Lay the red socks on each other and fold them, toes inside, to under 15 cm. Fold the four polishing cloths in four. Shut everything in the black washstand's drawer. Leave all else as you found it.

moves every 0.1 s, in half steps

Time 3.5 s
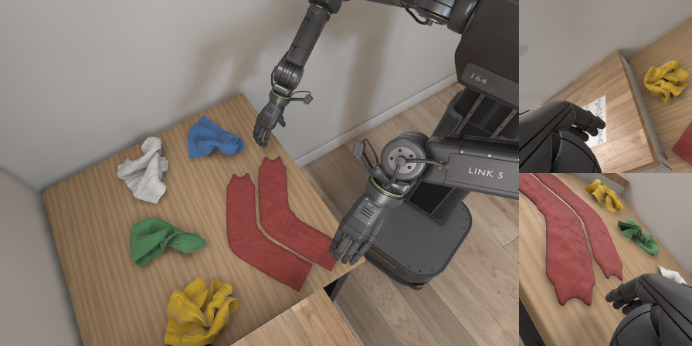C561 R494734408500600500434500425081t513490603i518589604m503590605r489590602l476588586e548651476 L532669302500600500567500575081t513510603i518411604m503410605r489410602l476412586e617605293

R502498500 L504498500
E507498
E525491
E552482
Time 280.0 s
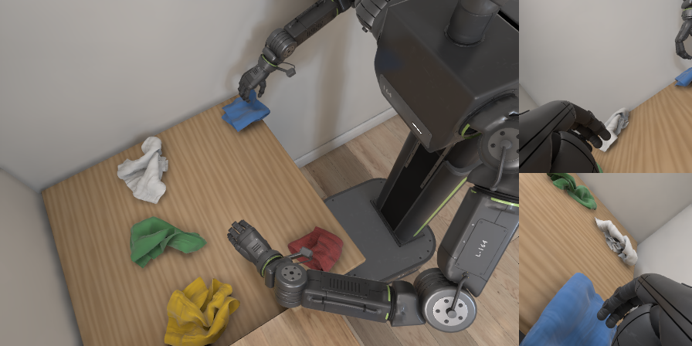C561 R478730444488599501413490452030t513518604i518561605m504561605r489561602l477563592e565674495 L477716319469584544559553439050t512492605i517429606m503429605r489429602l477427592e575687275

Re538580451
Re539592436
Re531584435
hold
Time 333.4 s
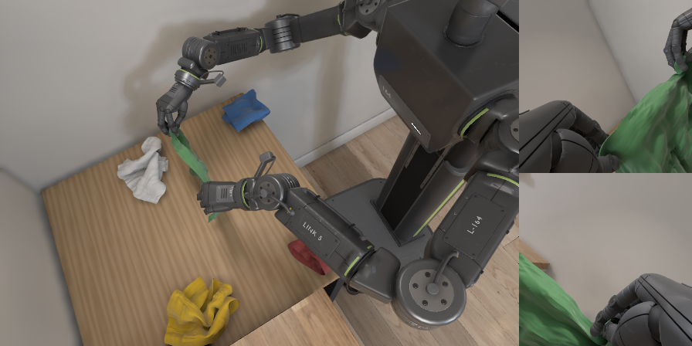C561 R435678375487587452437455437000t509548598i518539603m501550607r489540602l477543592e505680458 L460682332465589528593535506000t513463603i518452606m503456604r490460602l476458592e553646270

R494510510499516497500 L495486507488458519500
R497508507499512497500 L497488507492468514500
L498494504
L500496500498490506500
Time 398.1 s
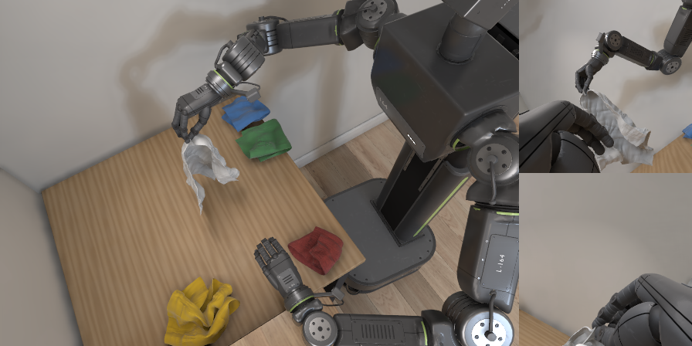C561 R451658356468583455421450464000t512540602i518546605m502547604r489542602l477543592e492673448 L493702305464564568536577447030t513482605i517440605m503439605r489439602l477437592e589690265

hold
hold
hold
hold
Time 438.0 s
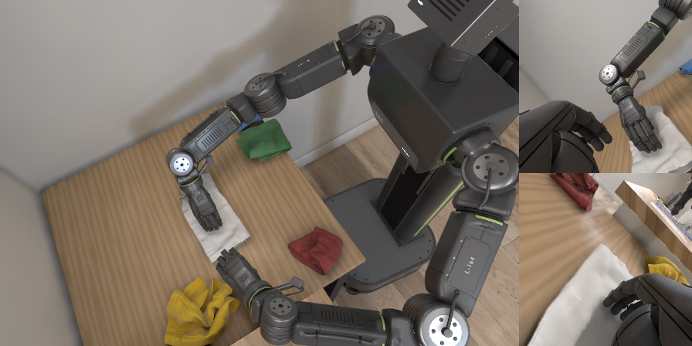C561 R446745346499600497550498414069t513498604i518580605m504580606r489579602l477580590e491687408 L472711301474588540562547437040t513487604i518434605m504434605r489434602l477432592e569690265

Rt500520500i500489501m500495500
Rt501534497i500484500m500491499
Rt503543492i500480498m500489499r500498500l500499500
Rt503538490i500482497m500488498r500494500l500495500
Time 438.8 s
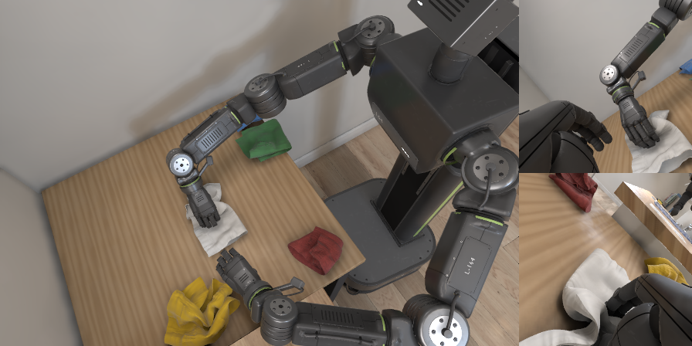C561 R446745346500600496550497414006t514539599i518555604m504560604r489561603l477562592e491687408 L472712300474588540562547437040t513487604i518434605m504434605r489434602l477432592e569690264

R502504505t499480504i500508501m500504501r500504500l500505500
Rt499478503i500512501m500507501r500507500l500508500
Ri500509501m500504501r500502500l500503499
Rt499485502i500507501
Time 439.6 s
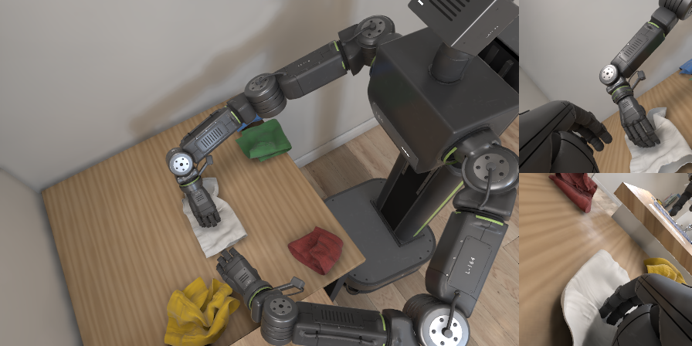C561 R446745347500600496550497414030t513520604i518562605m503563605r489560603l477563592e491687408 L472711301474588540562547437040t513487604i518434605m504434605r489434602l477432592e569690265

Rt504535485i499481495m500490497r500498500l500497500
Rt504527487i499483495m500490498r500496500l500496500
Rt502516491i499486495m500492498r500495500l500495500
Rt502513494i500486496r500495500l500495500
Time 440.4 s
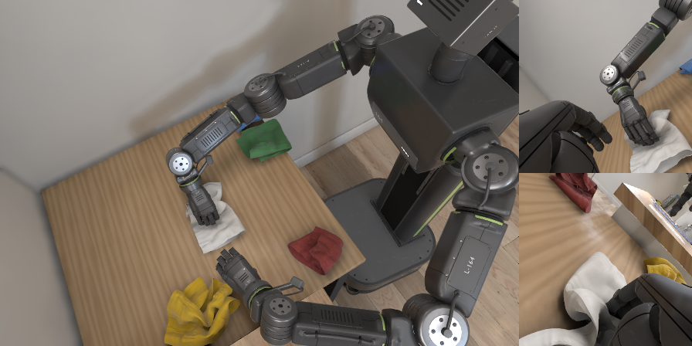C561 R446745347500600495550496414000t514541599i517554604m503554604r489553602l477554591e491687408 L472712301474588540562547437040t513487604i518434605m504434605r489434602l477432592e569690265

Rm501492497r500497500l500498500
Rt503519489i499481493m500491497r500497500l500498500
Rr500497500
R506506502500500500500t503520488
Ri499480492m500490496r500497499l500499500
hold
Rm501490496l500499500
hold
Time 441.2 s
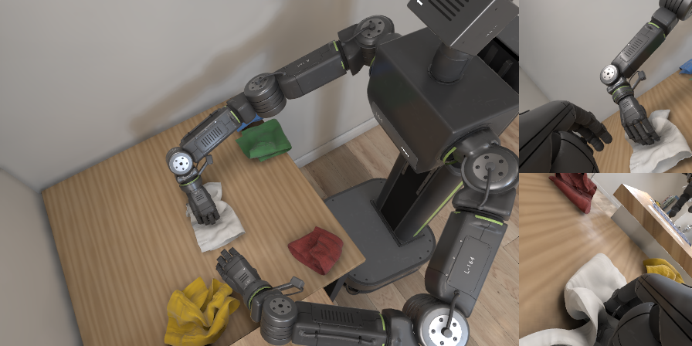C561 R446745347501600495550495414000t514541599i519554605m503553605r489551603l477550591e491687408 L472712301474588540562547437040t513487604i518434605m504434605r489434602l477432592e569690265

hold
Rr501497500
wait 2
Rr500498499
hold
R505492504498500499500
R505474504496502500500
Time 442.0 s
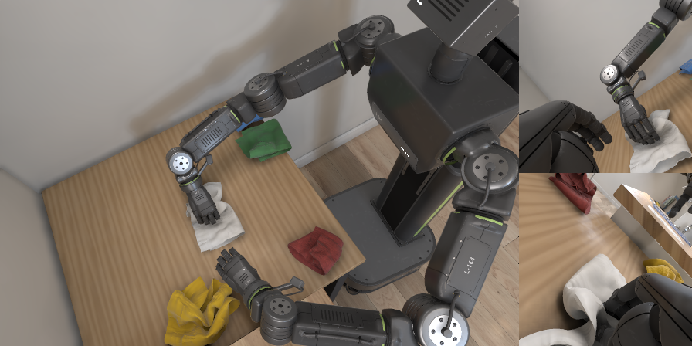C561 R446745347501600494550495414000t515542599i519554605m504553605r489549603l477550591e491687409 L472712301474588540562547437040t513487604i518434605m504434605r489434602l477432592e569690265

R507456505493506501500
R506440507490508502500t502521487 L501498503
R508436508490508502500
R508434508490506502500i498479492l500499500
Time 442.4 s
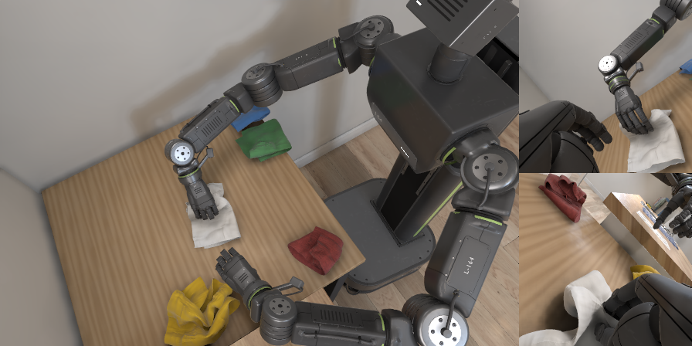C561 R447736347499599490547492412000t515542599i519554605m504553605r489549602l477550591e489687418 L471712301474588540562547437040t513487604i518434605m504434605r489434602l477432592e569690264

R507432509488512502500m500490496r500498500
R505428513488520502500e492484566
R505424519487526501500t502522486m500489495l500499500
R508422523487530501500
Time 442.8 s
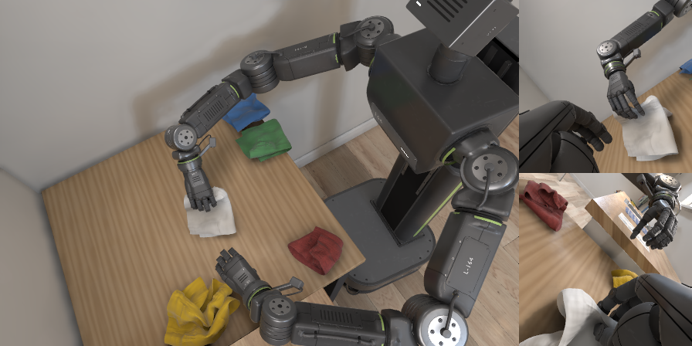C561 R447725349496599484538487408000t515541600i523552605m503553605r489548603l477549591e488685428 L471712301474588540562547437040t513487604i518434605m504434605r489434602l477432592e569690264

R508420523485532500500
R508420523484532502500r500498499
R506420522484532502500
R506422522484532502500
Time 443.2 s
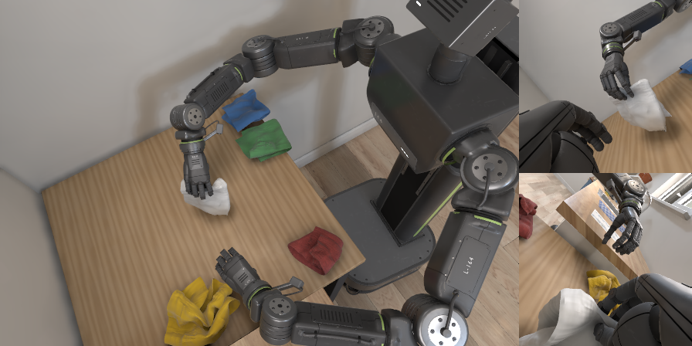C561 R448713352492597477521480404000t515541600i523552605m503553605r489547602l477548591e489682440 L471712301474588540562547437040t513487604i518434605m504434605r489434602l477432592e569690264

R506438518488526502500
hold
R504482506
R504494502498502499500m500488495
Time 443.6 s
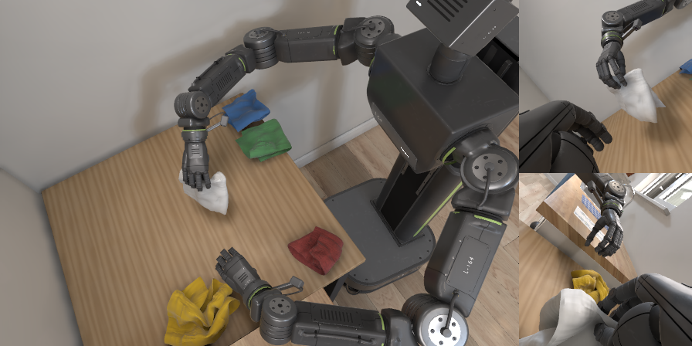C561 R448706353489596475513476404000t515541600i523552605m503553605r489547602l477548591e490680446 L471712301474588540562547437040t513487604i518434605m504434605r489434602l477432592e569690265

hold
hold
hold
Rt503523486l500499500
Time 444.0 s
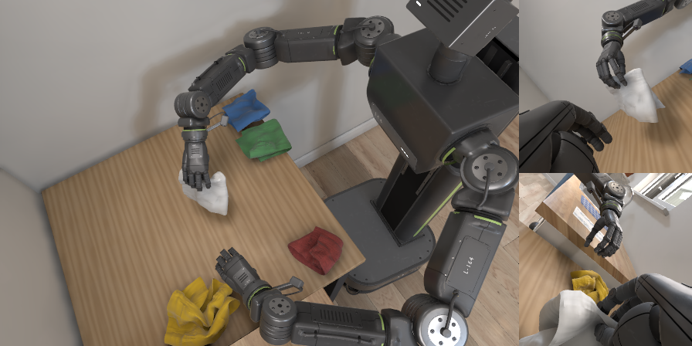C561 R448706353489596474512475404000t514541600i523552605m503553606r489547602l477548591e490680447 L471712301474588540562547437040t513487604i518434605m504434605r489434602l477432592e569690264

hold
R502498501
Ri493480492e503522488
Ri493480491e507544479
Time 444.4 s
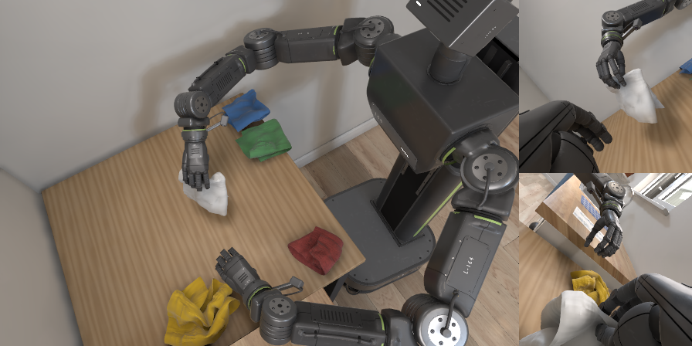C561 R448706353489596474512475404000t512542600i517553606m502554606r489547602l477547591e490681446 L471712301474588540562547437040t513487604i518434605m504434605r489434602l477432592e569690264

Ri496479491e510560470
Ri503477491m502487495e513566464
R501500503m502488495e513562462
Re510544470
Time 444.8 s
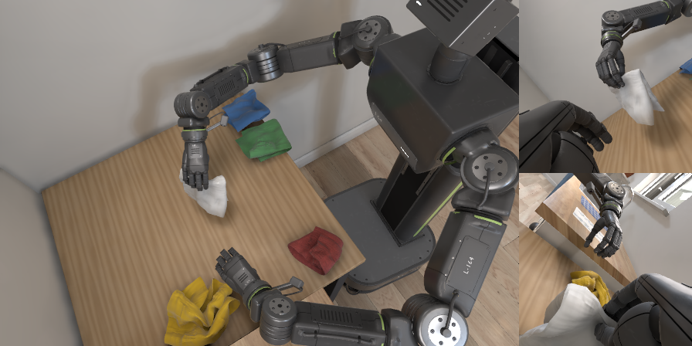C561 R448706353490596474513475404000t515542600i518553606m504553606r489546602l477547591e492691442 L471712301474588540562547437040t513487604i518434605m504434605r489434602l477432592e569690265

Rt503523485i499477490r500499500l500499500
hold
hold
Rt502524485
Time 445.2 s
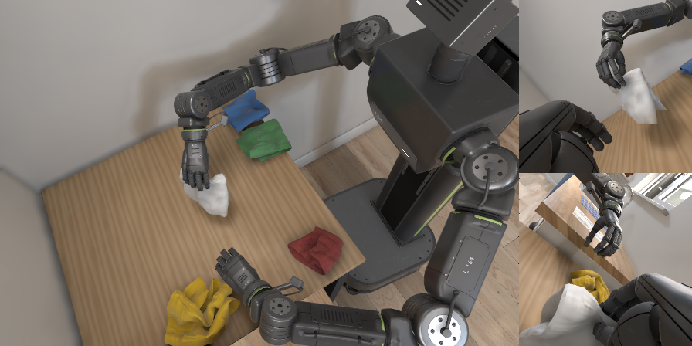C561 R448706354489596474512475404000t516542600i521553606m504553606r489546602l477547591e493694440 L471712301474588540562547437040t513487604i518434605m504434605r489434602l477432592e569690265

hold
hold
Rm499487494r501499500
hold
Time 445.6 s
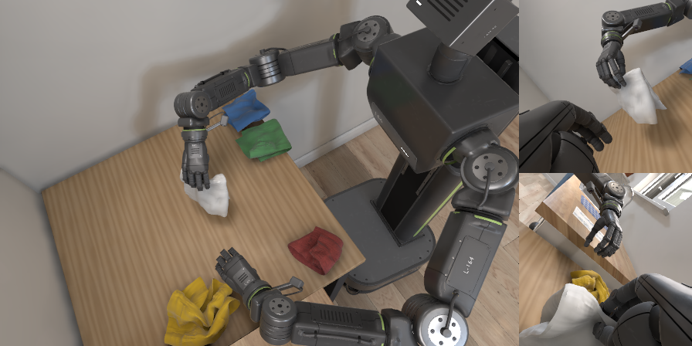C561 R448706353489596474512476404000t516542601i521553606m504553606r489546602l477547591e493694440 L471712301474588540562547437040t513487604i518434605m504434605r489434602l477432592e569690265

hold
Rr500499500
Rt501524484
Rm502487494
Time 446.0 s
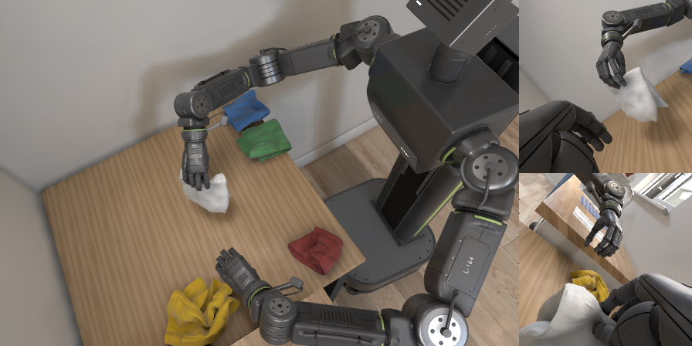C561 R448706353489596474512476404000t517542601i522553606m502552606r490545602l477547591e493694440 L471712301474588540562547437040t513487604i518434605m504434605r489434602l477432592e569690265

hold
hold
hold
hold
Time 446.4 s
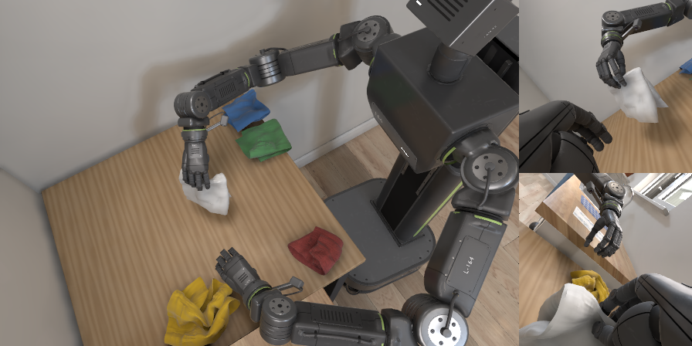C561 R448706353489596474512476404000t517542601i522553606m504552606r490544602l477547591e493694440 L471712301474588540562547437040t513487604i518434605m504434605r489434602l477432592e569690265

hold
hold
hold
hold
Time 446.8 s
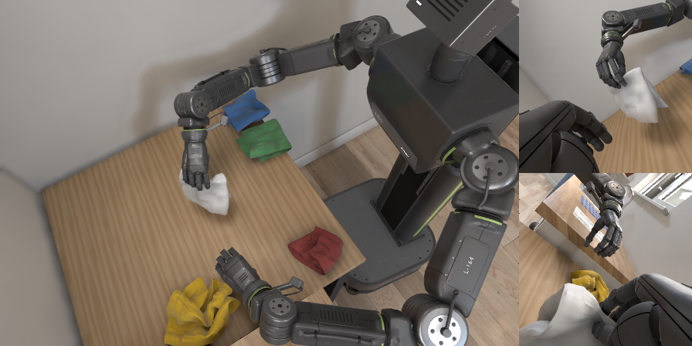C561 R448706353489596474512476404000t517542601i522553606m504552606r490544602l477547591e493694440 L471712301474588540562547437040t513487604i518434605m504434605r489434602l477432592e569690265

hold
hold
hold
R502500501e502496496 L502500501e497496503
Re503490497 Le496490505
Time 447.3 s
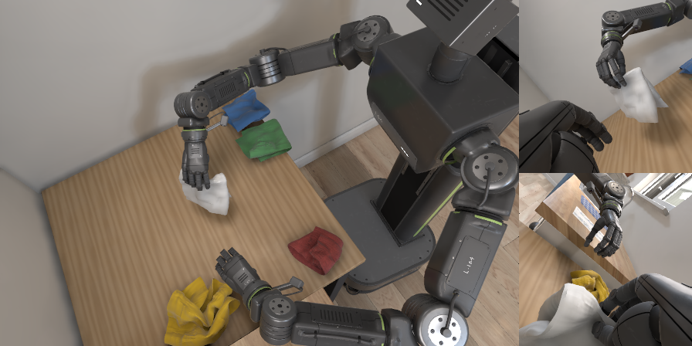C561 R448706353489596474512476404000t517542601i522553606m504552606r490544602l477547591e493694440 L471712301474588540562547437040t513487604i518434605m504434605r489434602l477432592e569690265

Re505484498 Le497484507
Re507480499 Le496480509
Re509476499 Le497476512
Re510472498 Le497474512
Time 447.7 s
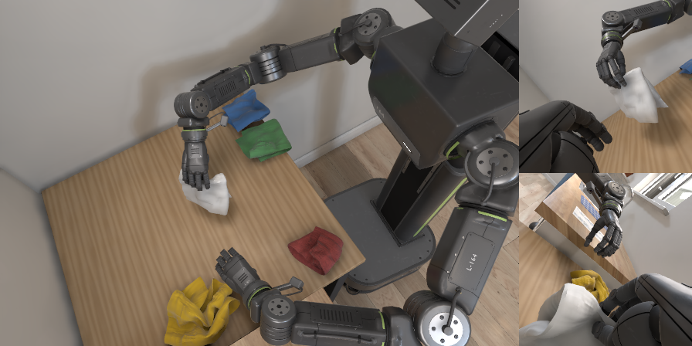C561 R448706353489596474512475404000t517542601i522553606m504552606r490544602l477547591e494691440 L471712301474588540562547437040t513487604i518434605m504434605r489434602l477432592e569687265

Re510470498 Le497472514
Re510468498 Le496472516
Re510466496 Le496470516
Re510466496 Le494470515
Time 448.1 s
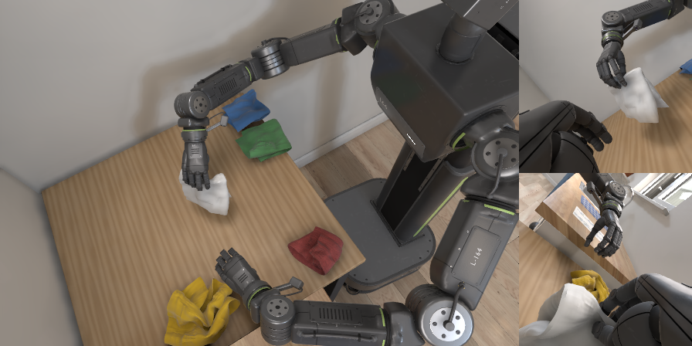C561 R448706353489596474512475404000t517542601i522553606m504552606r490544602l477547591e496686441 L471712301474588540562547437040t513487604i518434605m504434605r489434602l477432592e569682267

Re510468496 Le494470515
Re509472495 L504498502e494474515
Re507476494 Le495478513
hold
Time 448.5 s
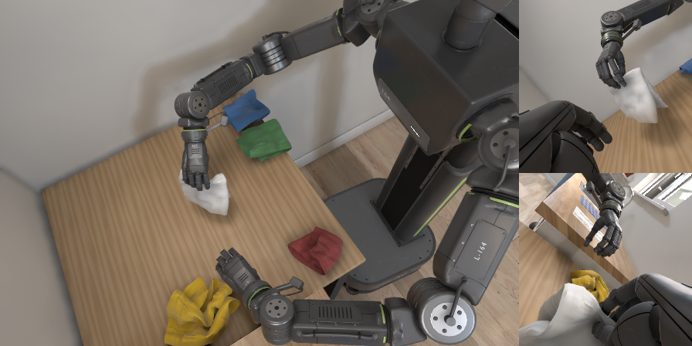C561 R448706353489596474512475404000t517542601i522553606m504552606r490544602l477547591e497681440 L471712301474588540562547437040t513487604i518434605m504434605r489434602l477432592e569678269

R504496502e502488494 L502496501e494488508
R502496501
hold
hold
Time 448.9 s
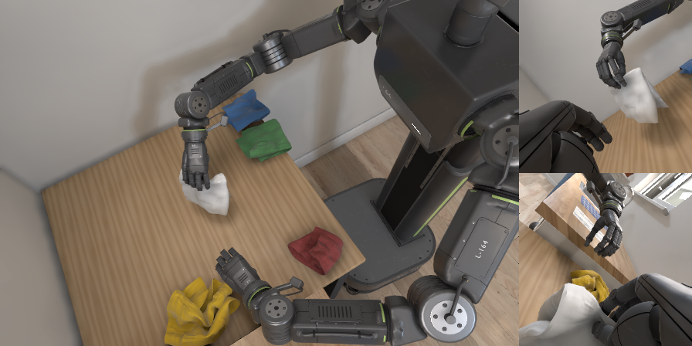C561 R448706353489596474512476404000t517542601i522553606m504552606r490544602l477547591e498680440 L471712301474588540562547437040t513487604i518434605m504434605r489434602l477432592e569676270

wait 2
R510498502501514498500
R518500503500530496500
R524500504500542496500
R527500503498548495500 L503498503
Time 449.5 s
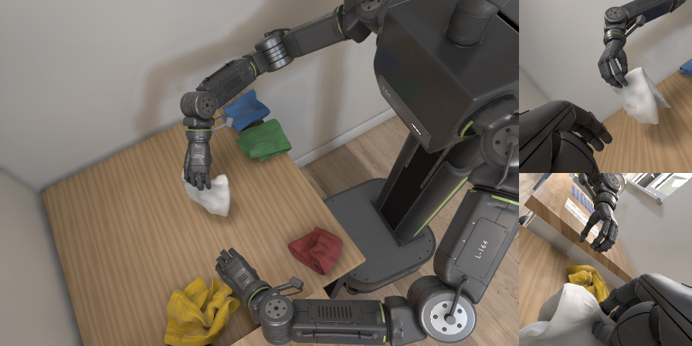C561 R450707354488596476500476403000t517542601i522553606m504552606r490544602l477547591e499681443 L471712301474588540562547437040t513487604i518434605m504434605r489434602l477432592e569676270

R527500503498548495500
R528500501496548494500
R528500501497548492500
R528498501499548493500
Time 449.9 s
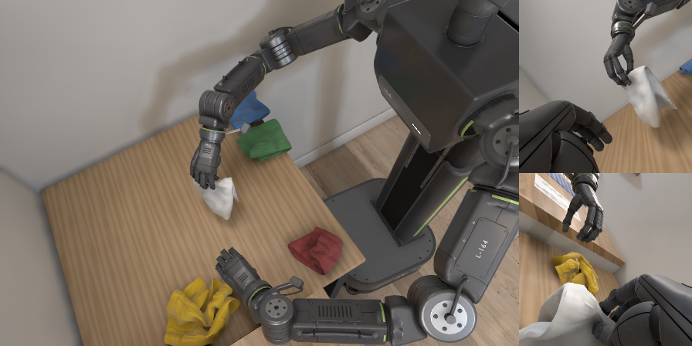C561 R453707354485597479474475407000t517542601i522553606m504552606r490544602l477547591e502683448 L471712301474588540562547437040t513487604i518434605m504434605r489434602l477432592e569676270

R528500501499550493500l500499500
R528500501498550495500
R526500500498550495500
R525500502498550495500
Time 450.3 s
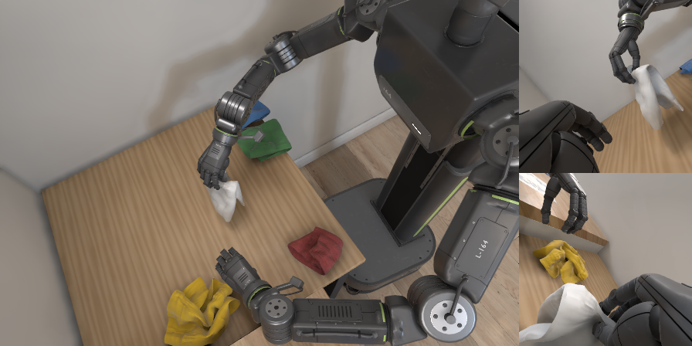C561 R457707354484597482452476415000t517542601i522553606m504552606r490545602l477546591e506688448 L471712301474588540562547437040t513487604i518434605m504434605r489434602l477432592e569676270

R525500502499550493500
R525498502499550493500 L502498501
R525500502499550493500
R526502504498548495500
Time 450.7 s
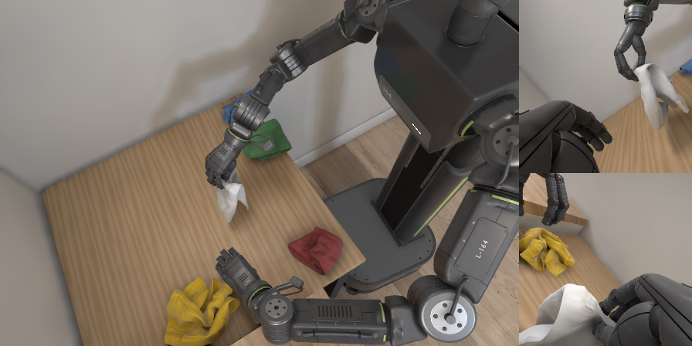C561 R461708354483598486428478434000t516542601i522553606m504552606r490545602l477546591e509693444 L471712301474588540562547437040t513487604i518434605m504434605r489434602l477432592e569676270

R535512510499534497500
R547526522
R573540539e543522544
R594548554e555520566
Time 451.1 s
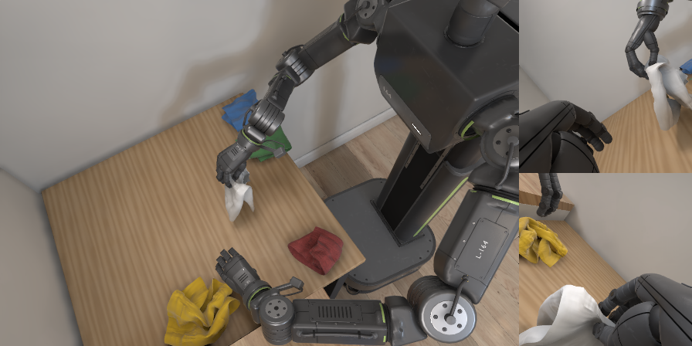C561 R468711357482598488419479446000t516542601i522553606m504552606r490545602l477546591e514698444 L471712301474588540562547437040t513487604i518434605m504434605r489434602l477432592e569676270

R596546555e557518567
R586540548e552512558
R574536541501500498500e547508550
R569536537e546506547
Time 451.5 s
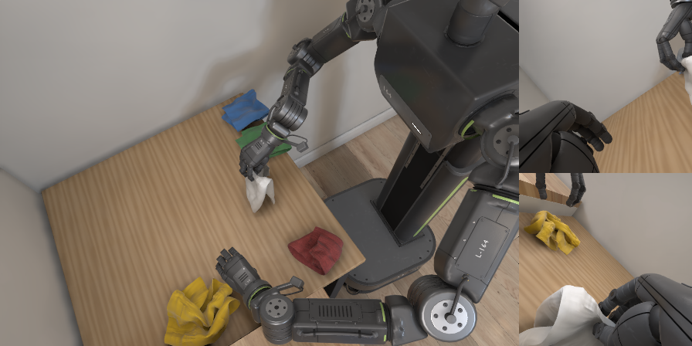C561 R482718365482598489419479446000t516542601i522553606m504552606r490545602l477546591e523700455 L472712301474588540562547437040t513487604i518434605m504434605r489434602l477432592e569676270

R579546544e556504553
R591560553500500500500e570500566
R600578556494500500500e584492580
R599588558487498501500
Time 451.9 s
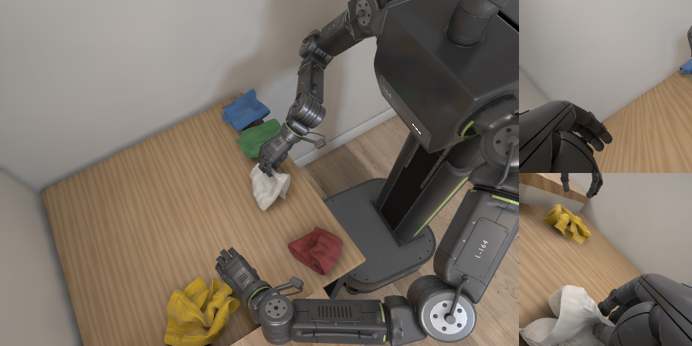C561 R495727372482598488418478446000t516542601i522553606m504552606r490545602l477546591e534700465 L471712301474588540562547437040t513487604i518434605m504434605r489434602l477432592e569676270

R593586553484498507500
R582576547484498513500
R571562538483498521500
R559546531484498524500
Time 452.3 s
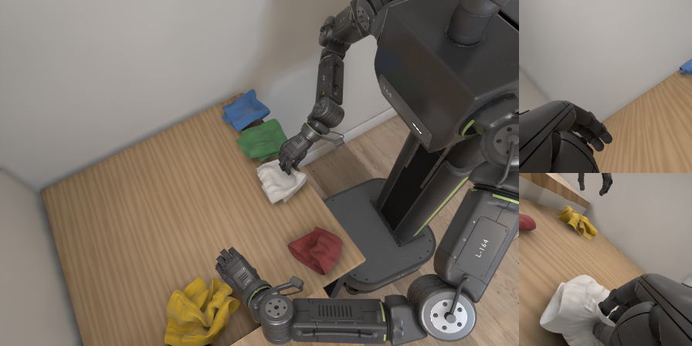C561 R507739380477595479420469448000t516542601i522553606m504552606r490545602l477546591e549698476 L471712301474588540562547437040t513487604i518434605m504434605r489434602l477432592e569676270

R541528521488498519500
R523514512
hold
hold
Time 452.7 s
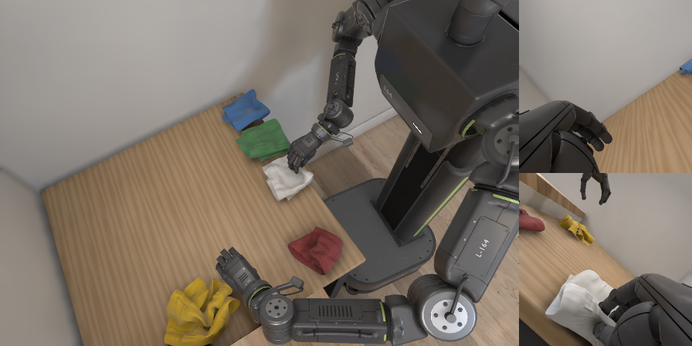C561 R512743382469591474424460450000t516542601i522553606m504552606r490545602l477546591e557696478 L471712301474588540562547437040t513487604i518434605m504434605r489434602l477432592e569676270

hold
hold
R486480488503496499500 L507498503497488497500i500501500m500501500
R469462474506492496500t500516491i495482493m500490495r500501500l500502500 L513498505494476493500t500499500r500501500l500501500
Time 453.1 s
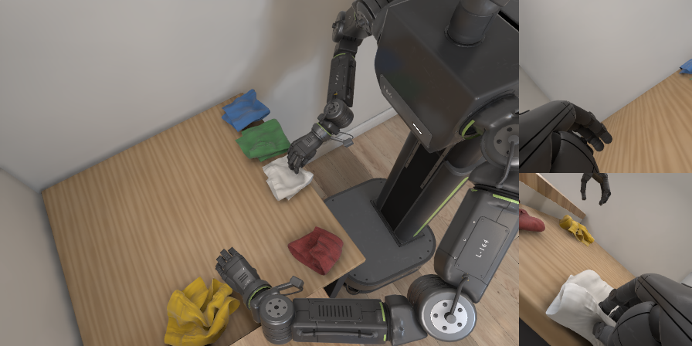C561 R512742382469592474424460449000t516542601i522553606m504552606r490545602l477546591e556696478 L472712301474588539563547437040t513487604i518434605m504434605r489434602l477432592e569676270

R457446463509490495500t498499500i496491497m500496497r500505500l500506500 L517498507493468491500
R452440459509488493500t497488504i497497499m500498499r500506500l500506500 L517496507494464489500
R450436458511488494500t497480504i497503499m500504499r500510500l500509500 L518496508494464489500
R450436460512486492500t498485503i498501500m500501500r500504500l500504500e407498464 L518496509493462491500r500501500l500501500
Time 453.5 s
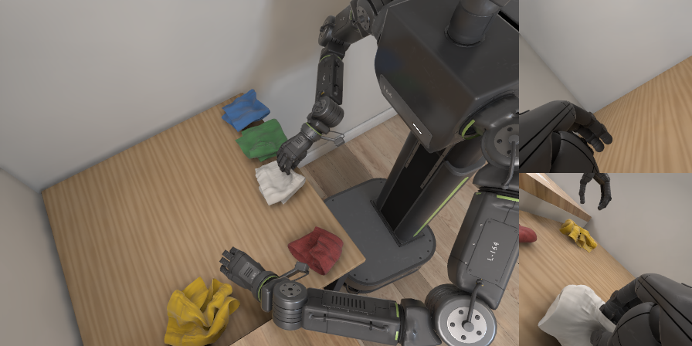C561 R504734376474594477425465443006t513532604i519550605m503551605r490551602l477552591e545698474 L474712301473591530576540449038t513486604i518435605m504435605r489435603l477433592e575673265

R450434460510486491500t499487501i498507500m500506500r500507500l500507500e406496459 L518496509493462491500t500495500i500502500m500502500
R450434460510486491500t500498500i500501500m500501500r500501500l500502500e408492456 L520496510495462491500t500499500i500501500m500501500
R448434457509486493500t500495500i500506500m500506500r500507500l500507500e412490451 L519494512496464490500t500496500i500503500m500502500
R447438454509486493500t500494500i500507500m500507500r500507500l500508500 L520494510496464490500t500501500i500501500m499500500
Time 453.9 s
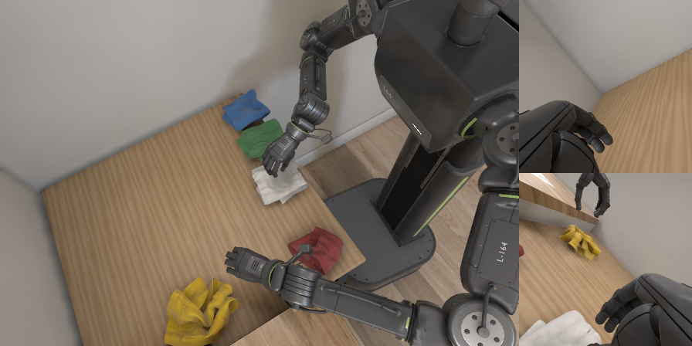C561 R497725370479596480428471437021t512522605i518555605m503555605r490556602l477557591e531697468 L476712302472594522586534462035t513484604i518436605m504436605r489435603l477434592e578667261

R440458445505486498500i500507500m500507500r500507500 L518498508498462490500i501500500
R432482433502484501500 L519500501497460492500i500499500r500501500l500501500
R425498424497482503500 L520502499499460493500
R421506418494482504500 L520502498499460493500m501500500
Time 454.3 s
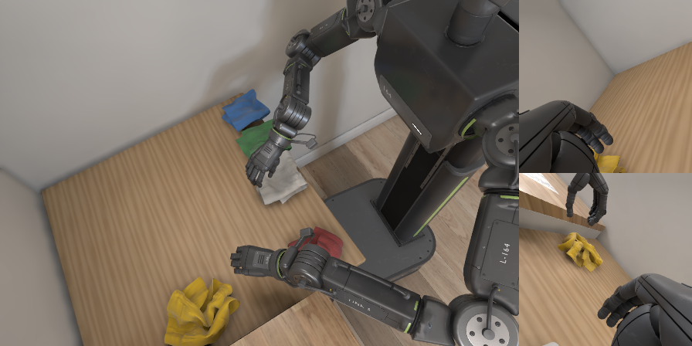C561 R486720359482597482434475429034t512516605i518562605m503562605r490563602l477565592e520697458 L479712303474596514594528482035t513485604i518437605m503436605r489436603l477434592e580669261

R420510417493482506500 L520504498500462494500
R420510417493482506500 L520504499500462494500e505520509
R420512417493480506500 L520504499500462494500
R420512417491480505500 L520502499499460493500r500501500
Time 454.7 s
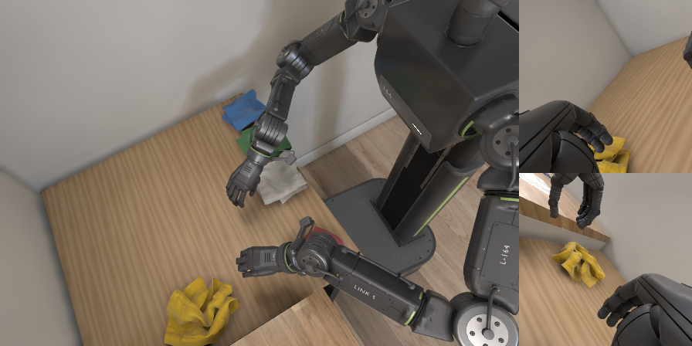C561 R473722346483596477442471424034t512516605i518562605m503563605r490563602l477565592e513696446 L482713302475596509597524502035t513485604i518437605m504436605r489436603l477435592e582672262

R419512419491482505500 L520504498499460493500t500495500i500503500m500502500
R424510423491482505500 L520502499499464493500t500500501i501500500m499500500
R443506444493488506500 L515502500500474496500i500501500m500501500
Lt500502500i500499500
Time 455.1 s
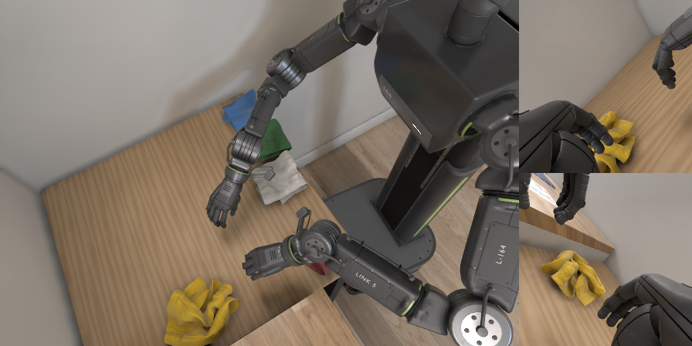C561 R461723333483594472451467419034t512516605i518562605m503563605r490563602l477565592e506692435 L485714302478597504595521521034t513484605i518438605m503437605r490437603l477435592e582676264

hold
R496500498
hold
hold
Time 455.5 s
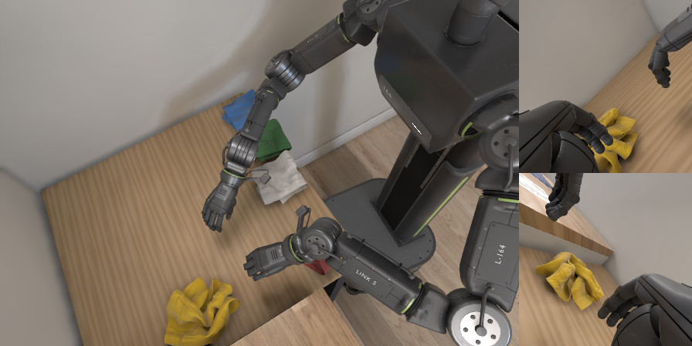C561 R459723331482594470452466419034t512516605i518562605m503563605r490563602l477565592e505691433 L486713302478597504595521524034t513484604i518437605m504438605r490437603l477435592e582676264

R496508464496510500500t500501500i500499500m500499500r500499500l500499500 L508498497499504502500t500499500l500501500
R489514428490520502500t500502500i500498500m500498500r500498500l500498500 L514496493498508504500r500501500l500502500
R486518397484528502500 L520494489498512506500t500495500i500502500m500502500
R483518385484532502500t500503500i500498500m500498500r500498500l500498500 L522494488500514506500t500498500r500502500l500502500
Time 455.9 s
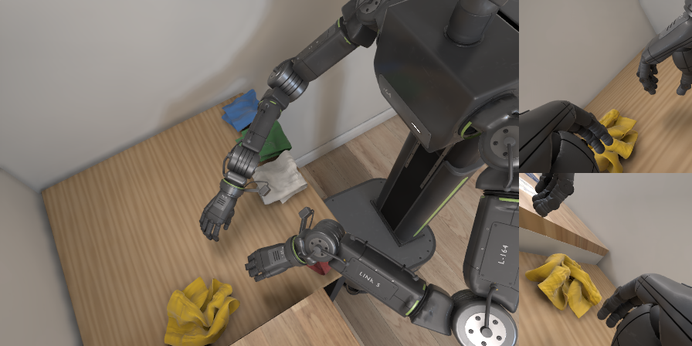C561 R457725323479593468446462425031t512517605i518561605m503561605r490561602l476563591e508695423 L487713301477597504595522520033t513483604i518437605m504438605r490438603l477436592e584675263

R484520381482534501500t501506499i500498500m500499500 L522494488500514506500t500495499i500503499
R485524384484534502500t500501500i500499500m500499500e546496352 L522494489500514506500t500501500i500501500
R488542398486526503500e530476365 L514496493498510504500
R489556416t500498500e517456381 L508496497
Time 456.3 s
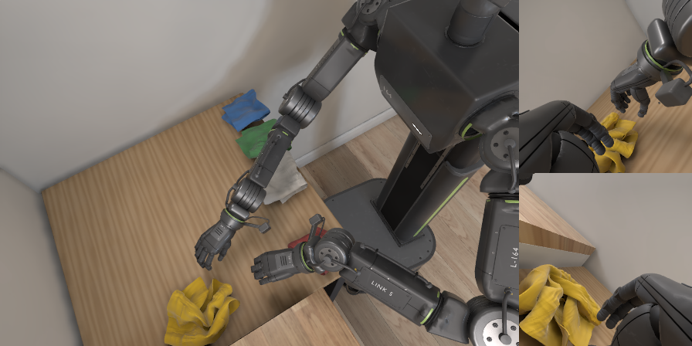C561 R453729304473590465434456439027t513520605i518559605m503560605r490560602l476562591e515695401 L490712299474596505596525513029t513481604i518440605m504440605r490439603l477437592e589673261

R492558445e509458411
R496550472 L501498503500502500500
R498540490
R500532500
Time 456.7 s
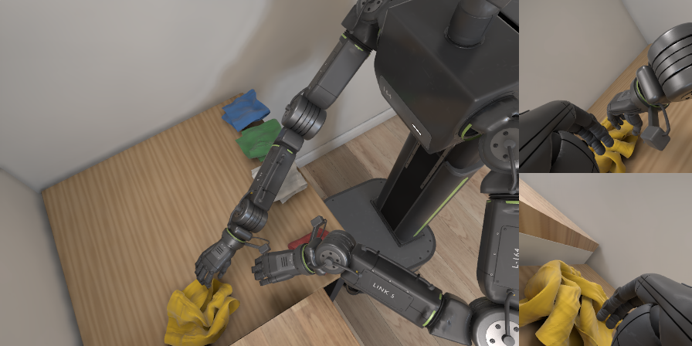C561 R452738297471589464433454442028t513519604i518559605m503560605r490560602l476562591e516690390 L490712298474596505596525512030t513482604i518439605m504440605r490439603l477437592e589672260

R502522501
hold
hold
hold
